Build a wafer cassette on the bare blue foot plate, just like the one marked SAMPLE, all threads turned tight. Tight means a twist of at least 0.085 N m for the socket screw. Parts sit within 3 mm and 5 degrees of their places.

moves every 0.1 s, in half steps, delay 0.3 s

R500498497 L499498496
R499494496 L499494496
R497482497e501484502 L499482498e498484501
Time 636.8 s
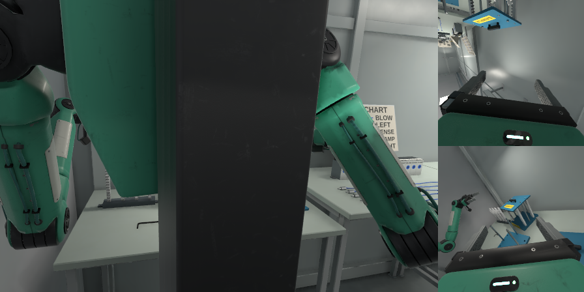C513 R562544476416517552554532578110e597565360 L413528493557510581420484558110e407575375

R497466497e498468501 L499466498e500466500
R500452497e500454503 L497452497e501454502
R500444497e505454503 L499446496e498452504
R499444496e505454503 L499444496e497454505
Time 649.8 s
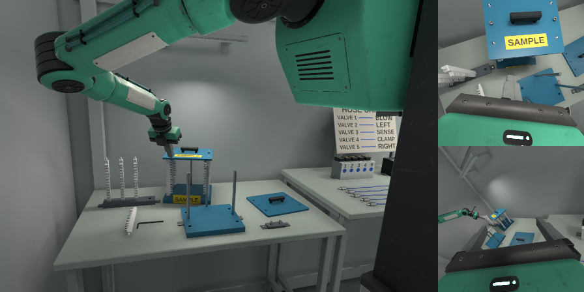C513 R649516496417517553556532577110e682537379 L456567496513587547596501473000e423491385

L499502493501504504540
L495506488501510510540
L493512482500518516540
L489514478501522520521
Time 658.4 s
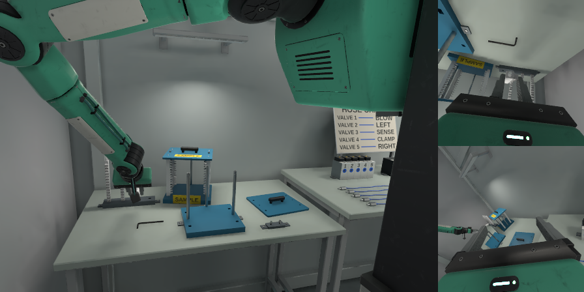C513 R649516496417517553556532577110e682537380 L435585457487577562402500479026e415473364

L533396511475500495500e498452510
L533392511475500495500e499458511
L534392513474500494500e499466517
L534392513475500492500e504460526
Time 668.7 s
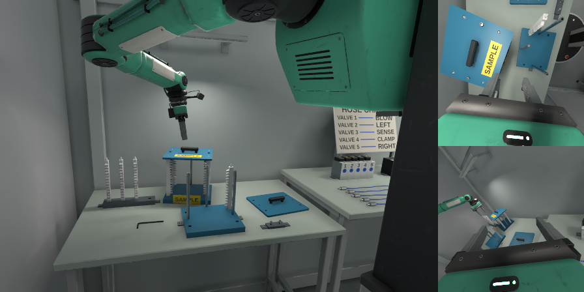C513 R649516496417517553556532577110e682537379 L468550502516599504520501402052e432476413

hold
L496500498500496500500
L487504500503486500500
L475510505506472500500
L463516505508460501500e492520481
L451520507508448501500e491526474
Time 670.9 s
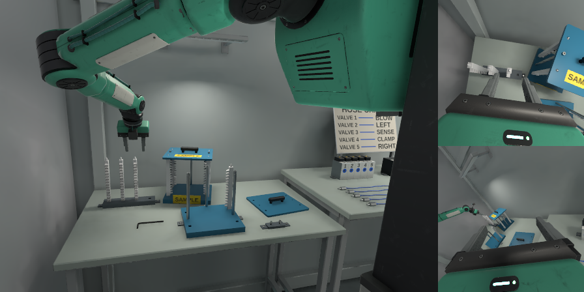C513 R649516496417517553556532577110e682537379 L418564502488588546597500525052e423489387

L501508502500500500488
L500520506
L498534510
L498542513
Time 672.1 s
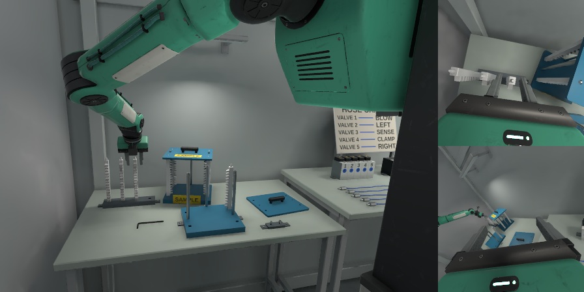C513 R649516496417517553556532577110e682537379 L415581509488587548597499525040e431498396

hold
L500498497500500500460
L502498499
hold
hold
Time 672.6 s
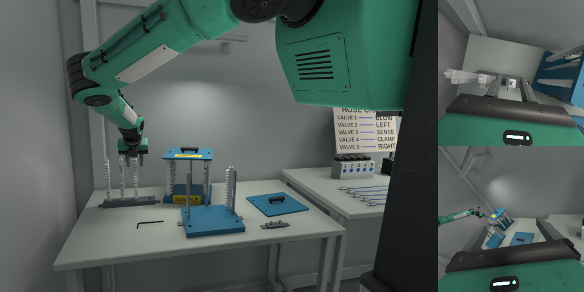C513 R649516496417517553556532577110e682537379 L415582509488587548597500525040e431498397

hold
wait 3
L500492497
L500486497
L500474497
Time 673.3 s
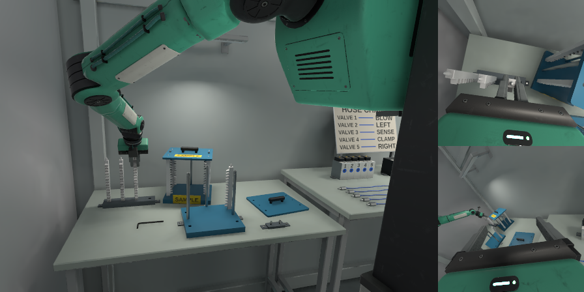C513 R649516496417517553556532577110e682537379 L415582509488587548597500525013e431498397

L503464497500502500500
L515458493500506500500
L531456487500512500500
L551464480500520500500
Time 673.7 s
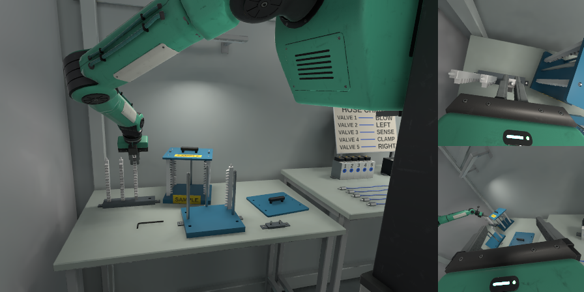C513 R649516496417517553556532577110e682537379 L415578509488587548597500525013e430496396

L573470475500528500500
L589480469500536500500e484486472
L597484465500540500500e485486473
L600486463499540498500
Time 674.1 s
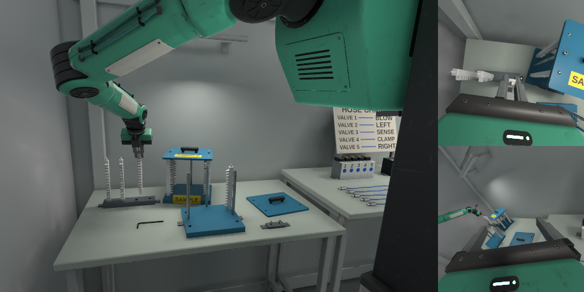C513 R649516496417517553556532577110e682537379 L425571506494587549599500512013e426493390

L601488462499540498500
L601492462500540500500
L600494463500540500500
L601496462499540498500
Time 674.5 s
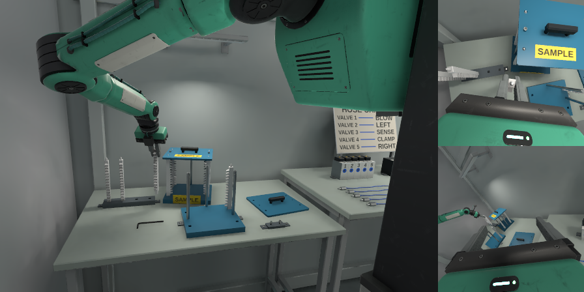C513 R649516496417517553556532577110e682537379 L445568499508587548599500484013e423491385

L598498461499540498500
L600500460500542500500e502502506
L600498460500540500500e503500513
L600496460500540500500e506502516
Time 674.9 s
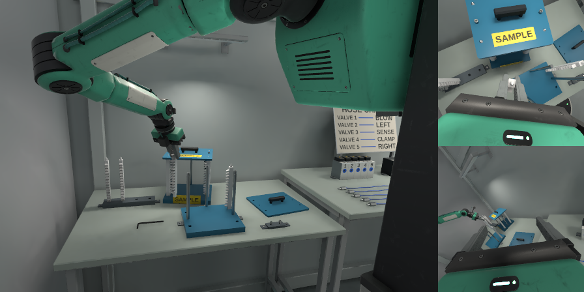C513 R649516496417517553556532577110e682537379 L466567491521587544590500456013e423492383

L600496460499540498500e508506519
L597498457499540498500e510508521
L594500457500540500500e512510524
L596498453500540500500e514510525
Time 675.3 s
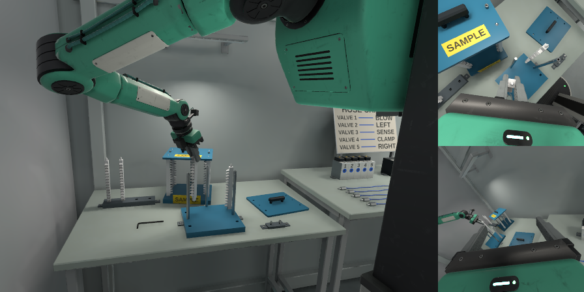C513 R649516496417517553556532577110e682537380 L487567483533588536573500432013e424492386

L594498450500540500500e515512527
L589500451500540500500e516512531
L583502456499538498500
L572506468499532498500
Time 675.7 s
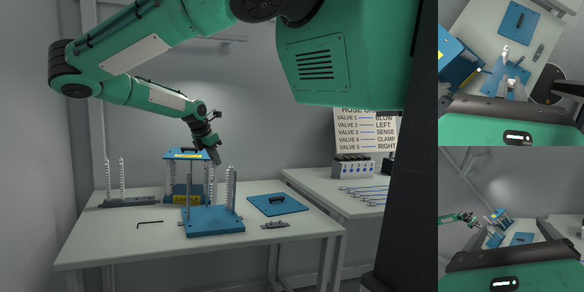C513 R649516496417517553556532577110e682537379 L507567474541588525551500414013e427494391

L554514480500526500500
L533516490500516500500
L517516499500508500500
L506512500500504500500
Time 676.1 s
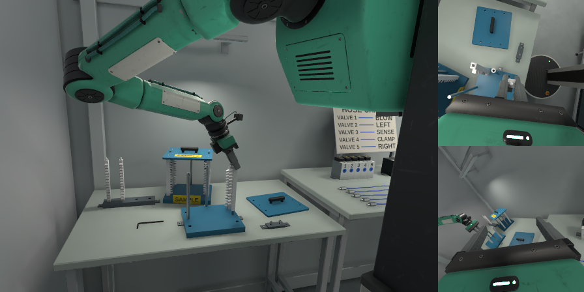C513 R649516496417517553556532577110e682537380 L522569467546588514529500404013e431497398

L502506499
hold
hold
hold
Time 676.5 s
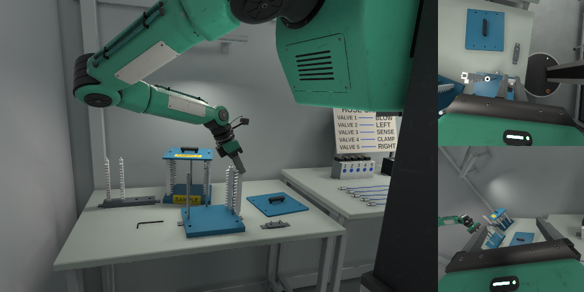C513 R649516496417517553556532577110e682537380 L524572467547588512525500403013e433499400

L499504498
L499510498
L500516500
L500520500
L500522500
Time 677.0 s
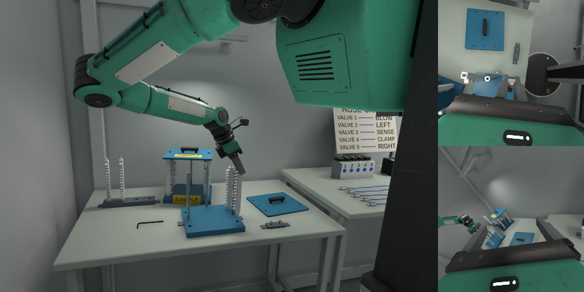C513 R649516496417517553556532577110e682537380 L524573467547588512525500403013e433500400

L500522500
L500520500
L500518497
L500516497
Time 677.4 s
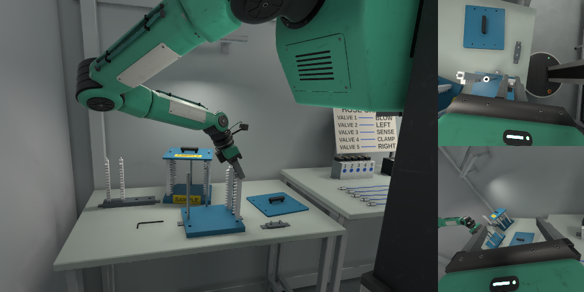C513 R649516496417517553556532577110e682537380 L524578468547588512525500403013e434502400

L499516496502498499500
L499512496
L497508497
hold
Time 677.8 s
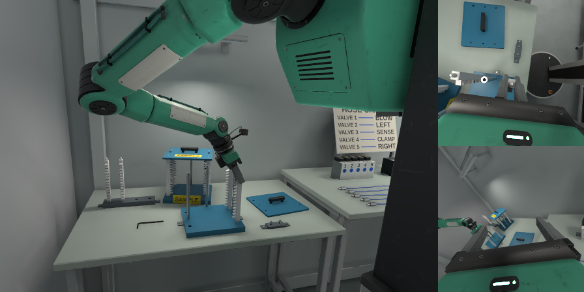C513 R649516496417517553556532577110e682537380 L524582468547587512525500403013e435504400

hold
hold
L499506498501500502527
hold
hold
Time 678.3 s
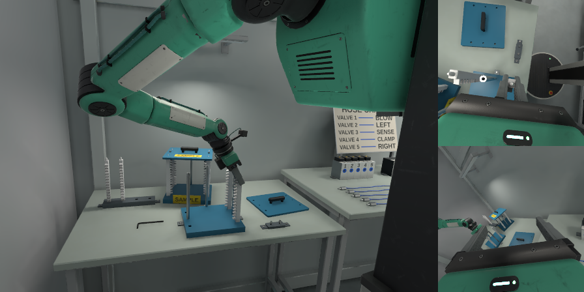C513 R649516496417517553556532577110e682537380 L524582468547587513526500403013e435504399

L502498499
L500490497500500500500
L496480495
L490464498
